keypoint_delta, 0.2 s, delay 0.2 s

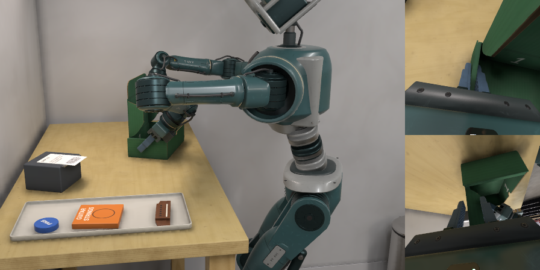R -187 396 1722, -13 77 -62, 98 0 -20, 34. L -196 475 1513, -69 71 15, 21 0 98, 9. Base. Camera 512, 0 27 96, 100 0 0

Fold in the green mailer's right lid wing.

R481492475527499493475499503 L499508501500503491503503500 B500500500
